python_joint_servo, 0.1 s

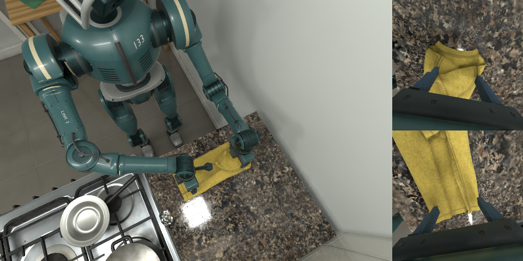R joints 80 2 -101 67 -101 73 -23, 517 35 193, 12 0 -99, 99 1 12, 90. L joints 31 13 -7 85 16 -112 97, 513 270 185, 5 -1 -100, 100 0 5, 85. Torso joints 501. Base. Camera 633 -5 1124, -30 17 -94, 44 90 2
right.servo_j([1.400, 0.042, -1.764, 1.166, -1.766, 1.272, -0.398])
right.gripper.move(0.090)
left.servo_j([0.543, 0.228, -0.123, 1.492, 0.286, -1.957, 1.686])
left.gripper.move(0.085)
torso.move(0.501)
base.move(0.000, 0.000, 0.000)

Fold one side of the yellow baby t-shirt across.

right.servo_j([1.375, 0.012, -1.747, 1.074, -1.708, 1.301, -0.477])
left.servo_j([0.542, 0.226, -0.122, 1.476, 0.286, -1.956, 1.687])
